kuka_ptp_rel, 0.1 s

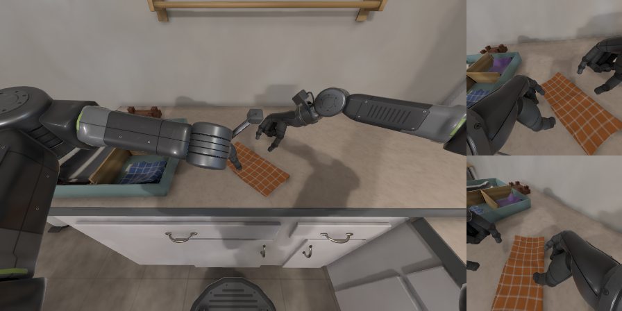R joints 110 48 -109 96 118 -40 20, 512 -108 97, -22 43 -87, 89 46 0, 37, tips 14 11 125, 15 83 126, 6 43 74, -10 41 66, -22 39 60. L joints 105 25 -94 124 57 -90 138, 430 -1 97, 20 -39 -90, -89 -46 0, 38, tips 15 -11 124, 15 -83 126, 6 -44 74, -10 -40 66, -22 -39 59. Torso joints 307. Base. Head 0 42. Camera 91 -2 436, 72 0 -69, 0 -100 0

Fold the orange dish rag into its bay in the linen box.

R: PTP_REL {A1 -2.52, A2 -1.05, A3 1.95, A4 -2.97, A5 2.40, A6 -2.24, A7 -5.61}
R: GRIP(40.7)
R: SET_index({index_x 0.0, index_y 2.2, index_z 0.0})
L: PTP_REL {A1 -0.84, A2 -2.10, A3 -0.32, A4 -1.74, A5 0.12, A6 -1.80, A7 2.44}
L: GRIP(40.8)
